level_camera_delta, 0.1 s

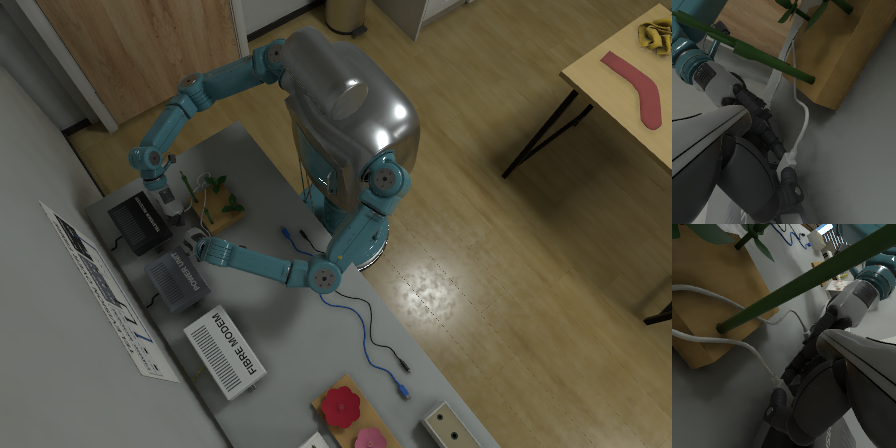R -428 1339 543, -22 95 -21, 67 -1 -74, 3, tips 20 34 107, 19 59 108, 6 46 63. L -353 1338 441, -35 92 -18, 57 6 -82, 5, tips 18 -32 107, 19 -60 108, 6 -45 63. Base. Camera 2182, 5 93 38, 100 -6 0

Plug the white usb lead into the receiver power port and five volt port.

R495501498501496502497t501524484i505478483m500500500 L496501496497503501495t502477485i504523482m500500500
